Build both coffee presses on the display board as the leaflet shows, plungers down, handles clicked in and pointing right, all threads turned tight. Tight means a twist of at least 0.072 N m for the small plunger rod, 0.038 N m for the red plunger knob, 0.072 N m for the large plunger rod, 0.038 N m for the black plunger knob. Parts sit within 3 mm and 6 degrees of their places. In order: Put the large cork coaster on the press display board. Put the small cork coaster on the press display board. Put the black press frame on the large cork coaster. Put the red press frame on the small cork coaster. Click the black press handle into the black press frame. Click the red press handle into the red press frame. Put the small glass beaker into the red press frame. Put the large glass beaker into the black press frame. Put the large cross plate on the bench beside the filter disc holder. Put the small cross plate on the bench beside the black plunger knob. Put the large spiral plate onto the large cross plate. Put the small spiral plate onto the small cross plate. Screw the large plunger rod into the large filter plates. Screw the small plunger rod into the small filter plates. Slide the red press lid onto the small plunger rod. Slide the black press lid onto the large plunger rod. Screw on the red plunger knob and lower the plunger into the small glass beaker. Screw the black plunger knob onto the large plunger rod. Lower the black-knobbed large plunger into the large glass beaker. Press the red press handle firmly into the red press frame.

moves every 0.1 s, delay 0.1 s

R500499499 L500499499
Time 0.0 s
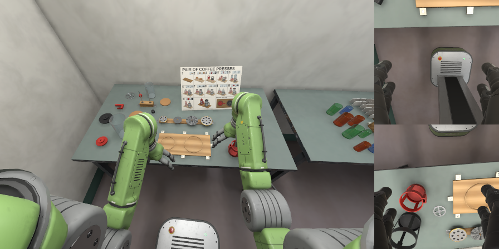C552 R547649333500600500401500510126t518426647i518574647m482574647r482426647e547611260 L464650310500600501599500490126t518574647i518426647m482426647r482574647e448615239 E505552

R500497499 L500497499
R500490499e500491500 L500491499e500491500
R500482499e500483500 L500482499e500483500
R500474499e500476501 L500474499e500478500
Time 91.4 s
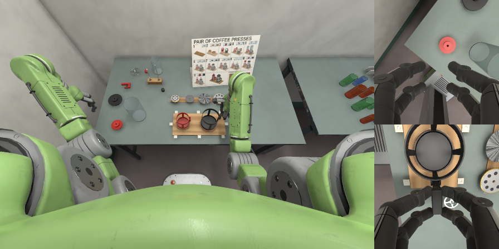C566 R550673339501600505499495600009t519489645i518513646m482513646r482488646e547637263 L381647329500600499576501565032t519524647i518476646m482476647r482524647e426603270 E500566

R500502499
R500501499
R500501499
hold
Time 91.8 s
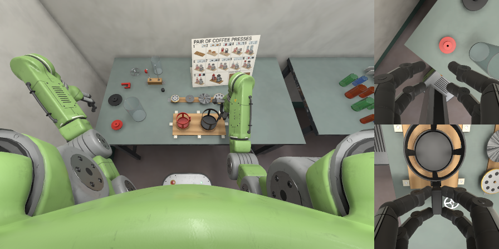C566 R550674339501600505499495600009t519488645i518513646m482513646r482488646e547637263 L381647329500600499576501565032t519524647i518476646m482476647r482524647e426603270 E500566

hold
hold
R501505499
R501510498
R501512498500501500500
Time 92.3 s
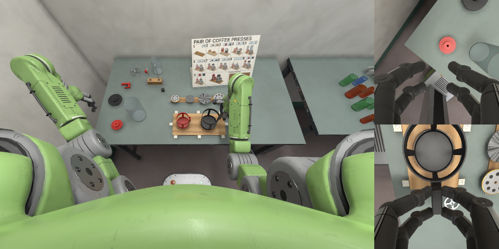C566 R549676339500600505499495600009t519488645i518513646m482513646r482488646e547637263 L381647329500600499576501565032t519524647i518476646m482476647r482524647e426603270 E500566

R501511498
R501510498
R501509498
R501509497
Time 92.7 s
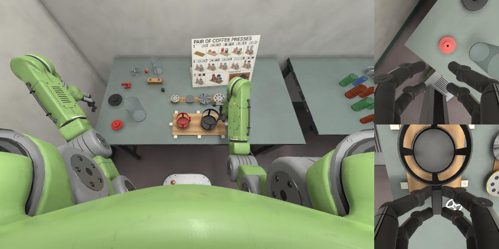C566 R550680339501600505500495600008t519488645i518513646m482513646r482488646e547639261 L381647329500600499576501565032t519524647i518476646m482476647r482524647e426603270 E500566

R501511496
hold
R500511497t499537473i500450457m500448455r500550456
hold
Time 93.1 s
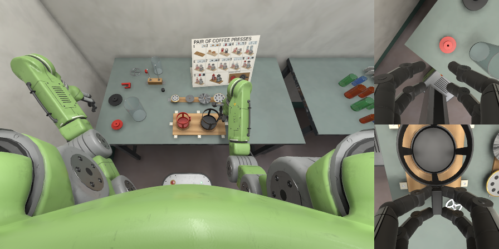C566 R550681340500600506500494600008t519489645i518513645m482513646r482488646e548639262 L381647330500600500576500565032t519524647i518476646m482476647r482524647e427603271 E500566

hold
R500503498
R499497499t500530482i500458471m500456469r500542470
R499496500t500511495i500483493m500483493r500517493
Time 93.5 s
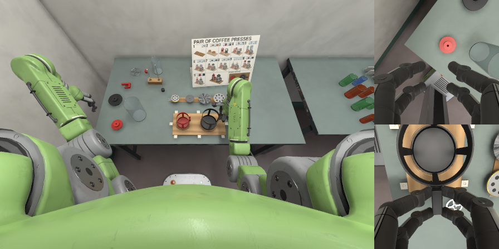C566 R550681339500600506500494600008t518489645i518513645m482513646r482488645e547639262 L381647330500600500576501565032t519524647i518476646m482476647r482524647e426603271 E500566

Rt500499500i500499500m500500501r500501500
Ri500501500m500501500r500499500
Rt500499499m500501499r500499499
Rt500499499i500501499m500501499r500499499
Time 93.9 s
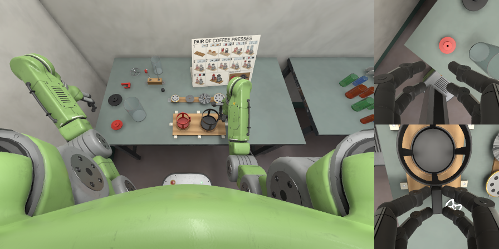C566 R549680339501600505500495600014t518486646i518515647m482516647r482486646e547639261 L381647329500600499576501565032t519524647i518476646m482476647r482524647e427603270 E500566

Rt500495500i500505500m500506500r500494500
Rt500490501i500509500m500509500r500490500
Rt500492501m500507500
Rt500496501i500504500r500495500
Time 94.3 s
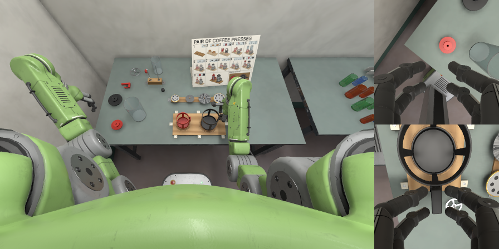C566 R549680339501600505500495600027t518478646i518522646m482522647r482479646e547639262 L381647329500600499576501565032t519524647i518476646m482476647r482524647e426603270 E500566

Rm500501500
hold
R501499499r500500501
hold
hold
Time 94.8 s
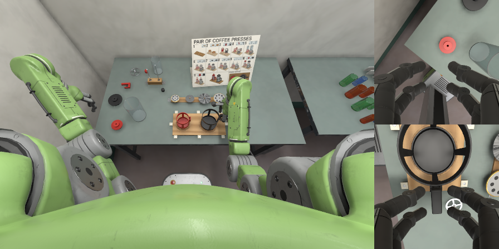C566 R550680339501600505500495600032t518476646i518524646m482524647r482476647e547639262 L381647329500600499576501565032t519524647i518476646m482476647r482524647e426603270 E500566

hold
R501498499
R501493499
R500488499499500500500t500499500i500501500m500501500r500499500
R500483499497500501500
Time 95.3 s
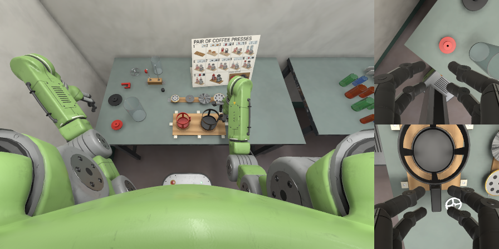C566 R550678339501600505500495600032t518476646i518524646m482524647r482476647e547638262 L381647329500600499576501565032t519524647i518476646m482476647r482524647e426603270 E500566

R501481499495500501500
R501486500
hold
hold
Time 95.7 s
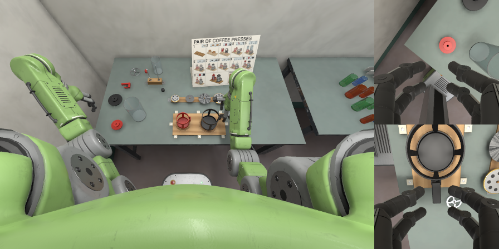C566 R550672339500600500500500600033t518475646i518525646m482525647r482475647e548635266 L381647329500600499576501565032t519524647i518476646m482476647r482524647e426603270 E500566

hold
Re501495501 B505503500
B514508500
B526515500
B535520500
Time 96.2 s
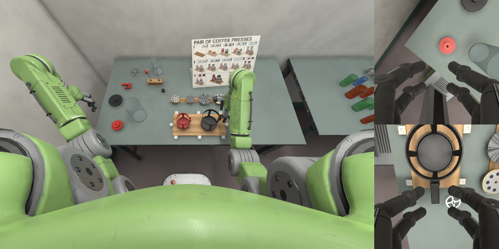C566 R549672340500600501500499600033t518475646i518525646m482525647r482475647e546635268 L380647330499600500576501565032t519524647i518476646m482476647r482524647e425603272 E500566

B543525499
B550528499
B554530499
B555531500
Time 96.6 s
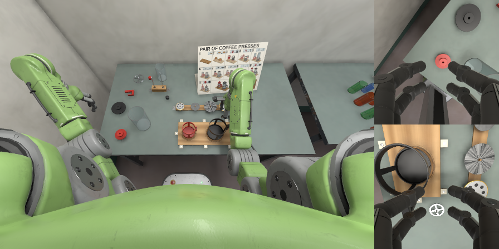C566 R549672339500600500500500600033t518475646i518525646m482525647r482475647e547635267 L380647330500600500576501565032t519524647i518476646m482476647r482524647e426603271 E500566

B553531500
B550529499
B545525499
B537521500
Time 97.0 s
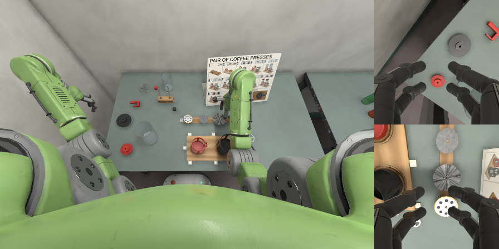C567 R550672338500600500500500600033t518475646i518525646m482525647r482475647e548635265 L381648329500600499576501565032t519524647i518476646m482476647r482524647e427603269 E500566

B529517500
B518511500
B508504500
hold
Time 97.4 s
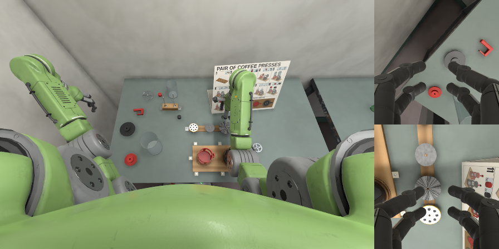C567 R550672338500600500500500600033t518475646i518525646m482525647r482475647e549634263 L381648328500600499576501565032t519524647i518476646m482476647r482524647e428603268 E500566

hold
hold
hold
hold
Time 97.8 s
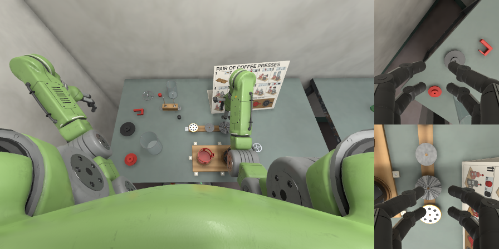C566 R549672339500600501500499600033t518475646i518525646m482525647r482475647e547635267 L380647329499600500576501565032t519524647i518476646m482476647r482524647e426603271 E500566

hold
hold
hold
hold
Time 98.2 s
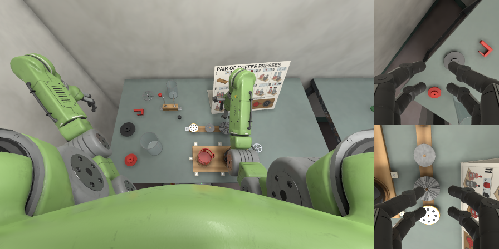C567 R550672339500600500500500600033t518475646i518525646m482525647r482475647e548634265 L381648329500600499576501565032t519524647i518476646m482476647r482524647e427603269 E500566

hold
L503503502500490500500
L505508507500479500500
L507513510500469500500
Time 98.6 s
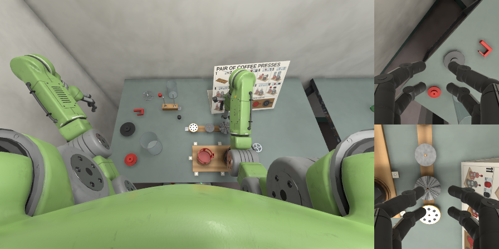C566 R549672339500600500500500600033t518475646i518525646m482525647r482475647e547635266 L381648330500600500573501568032t519524647i518476646m482476647r482524647e426604271 E500566

L509514510500463501500
L510515510500460501500
L510514510501459501500
L510514510501459500500
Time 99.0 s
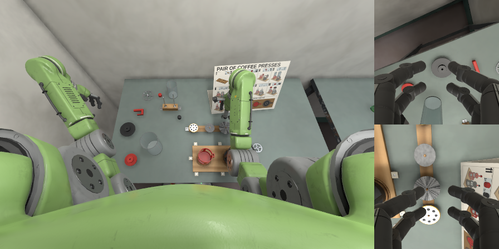C566 R550672339500600500500500600033t518475646i518525646m482525647r482475647e548635266 L384654334500600499532501595032t519524647i518476646m482476647r482524647e427610272 E500566

L510515511501459500500
L509515511500459500500
L510515511500459500500
L510515511500460501500
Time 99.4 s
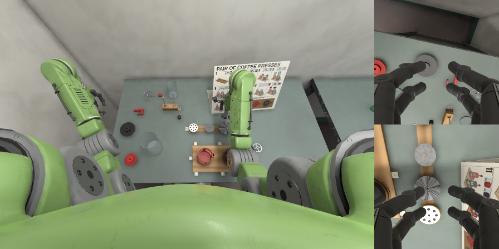C566 R550672339500600500500500600033t518475646i518525646m482525647r482475647e547635266 L388660339500600499475501597032t519524647i518476646m482476647r482524647e427616276 E500566

L510515510500460501500
L510514510501459500500
L510514510501459500500
L510515511501459500500
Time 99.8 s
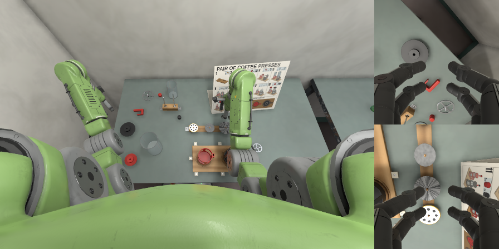C566 R550672339500600500500500600033t518475646i518525646m482525647r482475647e547635266 L392667344500600499426501567032t519524647i518476646m482476647r482524647e428621278 E500566

L509515511500459500500
L509515511500459501500
L510515511500459501500
L510514511501459500500
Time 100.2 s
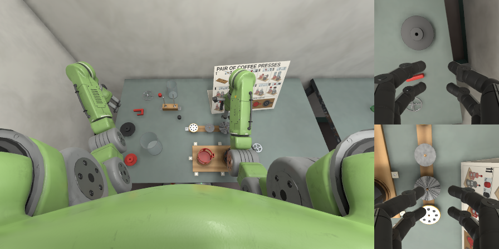C566 R550672339500600500500500600033t518475646i518525646m482525647r482475647e548635266 L395673349500600499401500516032t519524647i518476646m482476647r482524647e429625281 E500566

L509514511501459500500
L509514510501460500500
L510515510501460500500
L510515511501459500500
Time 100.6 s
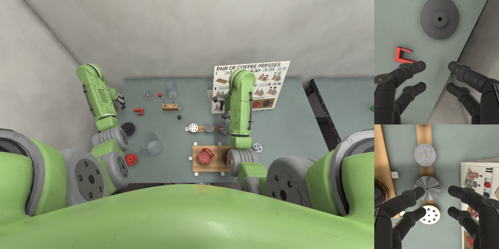C566 R550672339500600500500500600033t518475646i518525646m482525647r482475647e547635265 L399680353500600499408500460032t519524647i518476646m482476647r482524647e430627283 E500566

L510515511500459501500
L509514510500459501500
L510514510501459500500
L509515511501459500500
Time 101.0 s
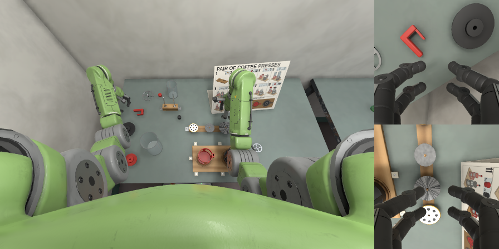C566 R550672339500600500500500600033t518475646i518525646m482525647r482475647e547635265 L403686358500600499445499416032t519524647i518476646m482476647r482524647e431627286 E500566

L509514511501460500500
L508512509501466500500
L506509506501474500500
L504505502500486500500
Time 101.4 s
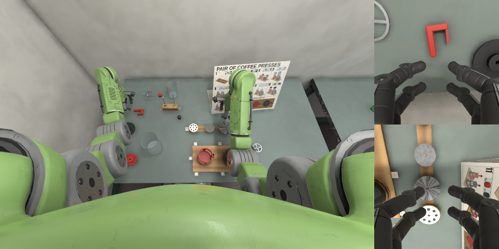C566 R550672339500600500500500600033t518475646i518525646m482525647r482475647e547635265 L406692363500600500497500400032t519524647i518476646m482476647r482524647e431626290 E500566

hold
L501499499500499500500
hold
hold
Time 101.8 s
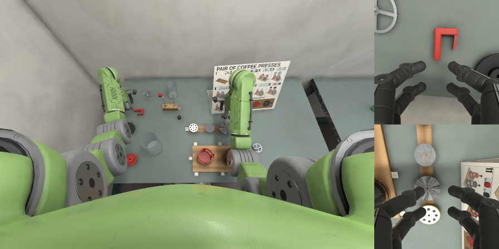C566 R549672339500600500500500600033t518475646i518525646m482525647r482475647e547635265 L407694364500600500510500400032t519524647i518476646m482476647r482524647e432626291 E500566

L500510498501501500500
L500522498
L500530498500501500500
L500529500500501501500
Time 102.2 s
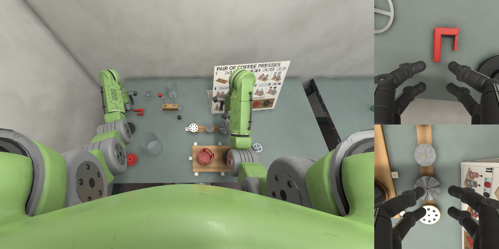C566 R549672339500600500500500600033t518475646i518525646m482525647r482475647e547635265 L407698364500600500509500400032t519524647i518476646m482476647r482524647e431626291 E500566

L501524499
L501515499
hold
L501501498501500500500
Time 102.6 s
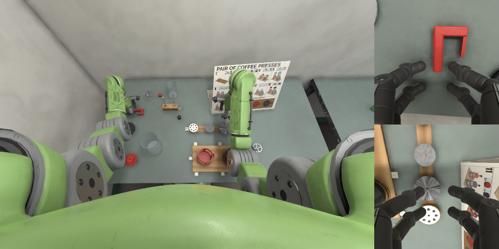C566 R550672339500600500500500600033t518475646i518525646m482525647r482475647e548635265 L407708364500600500508500400032t519524647i518476646m482476647r482524647e431625293 E500566

hold
Lt500497500i500502500m500503500r500497500
Lt500495500i500505500m500505500r500495500
Lt500494500m500505500
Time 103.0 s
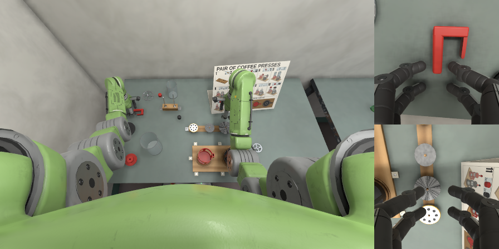C566 R549672339500600500500500600033t518475646i518525646m482525647r482475647e547635266 L407709364500600500508500400031t519523647i518477646m482476647r482523647e431625293 E500566

Lt500494500i500505500m500505500r500495500
Lt500494500i500505500m500505500r500495500
Lt500494500m500505500r500495500
Lt500494500i500505500m500505500r500495500
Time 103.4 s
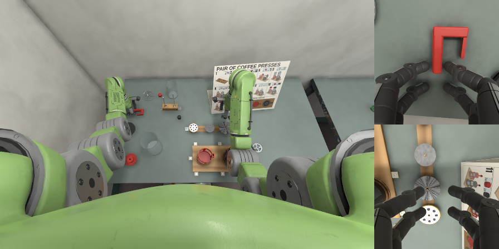C566 R549672339500600500500500600033t518475646i518525646m482525647r482475647e547635266 L407709364500600500508500400018t519517647i518483646m482482647r482517647e431625293 E500566

Lt500494500i500505500m500505500r500495500
Lt500496500i500502500m500505500r500495500
Lt500499499i500499500m500505500r500495500
Lm500505500r500495500
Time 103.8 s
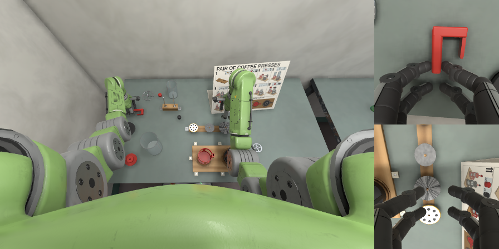C566 R549672339500600500500500600033t518475646i518525646m482525647r482475647e547635266 L407708364500600500508500400011t519513648i518485647m482488647r482512647e431625293 E500566

Lm500506500r500495500
Lt500497499i500502499m500502499r500499499
Lt500487495i500517493m500514493r500486492
L500500498t500478489i500531484m500527483r500472483
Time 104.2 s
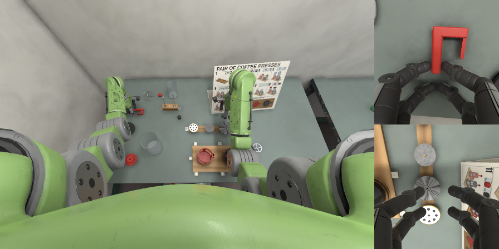C566 R549672339500600500500500600033t518475646i518525646m482525647r482475647e547635266 L407709364500600500508500400012t519513647i518485647m482493647r482507647e431625293 E500566

Lt500473484i500538476m500535475r500465475
Lm500534476
Lr500467477
hold
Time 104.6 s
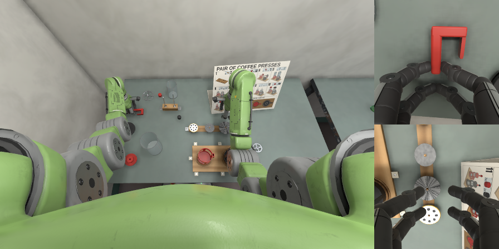C566 R549672339500600500500500600033t518475646i518525646m482525647r482475647e547635266 L407709364500600500508500400007t519510646i518487646m482495645r482504645e431625293 E500566

hold
L500494499
L500488499
L500484499
L501484499
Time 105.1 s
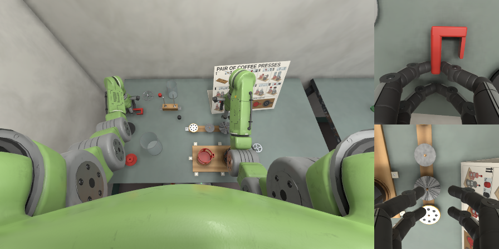C566 R550672339500600500500500600033t518475646i518525646m482525647r482475647e547635265 L407707364500600500508500400007t519510646i518487646m482495645r482504645e431625292 E500566

L501489499
L501495499
hold
hold
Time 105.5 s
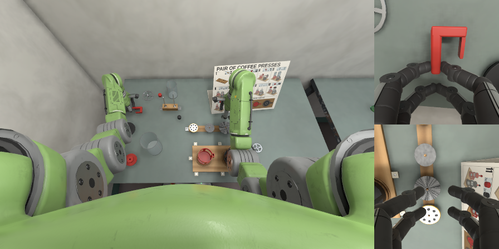C566 R549672339500600500500500600033t518475646i518525646m482525647r482475647e547635265 L407703364500600500508500400007t519510646i518487646m482495645r482504645e431626291 E500566

B497498500
B488491500
B475481500
B463472501
B455466501
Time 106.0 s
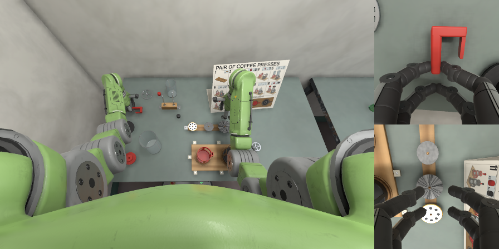C567 R551672337500600500500500600033t518475646i518525646m482525647r482475647e550634262 L409704362500600500508500400007t519510646i518487646m482495645r482504645e434626288 E500566

B453465501
B457467500
B465474500
B477483500
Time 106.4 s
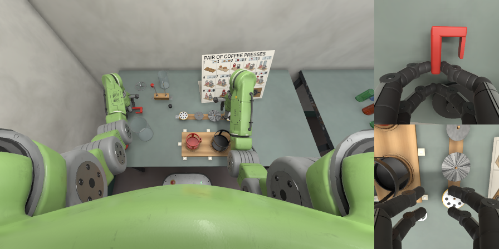C566 R549672339499600501500499600033t518475646i518525646m482525647r482475647e546635267 L407702365499600501508501400007t519510646i518487646m482495645r482504645e430626293 E500566

hold
hold
hold
hold
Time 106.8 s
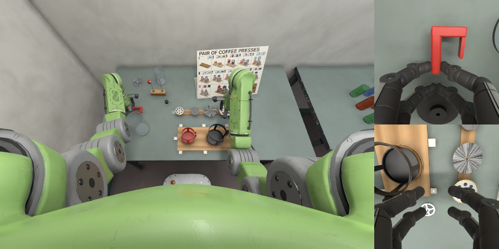C566 R549672340500600501500499600033t518475646i518525646m482525647r482475647e546635267 L406702365500600501508501400007t519510646i518487646m482495645r482504645e430626293 E500566

hold
hold
hold
hold
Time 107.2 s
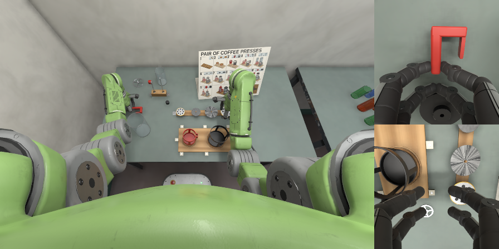C566 R550672338500600500500500600033t518475646i518525646m482525647r482475647e548635265 L407703363500600500508500400007t519510646i518487646m482495645r482504645e432626290 E500566

hold
hold
R498499500500498500500 L501499500500502500500
R494496501500490500500 L506496499501510500500
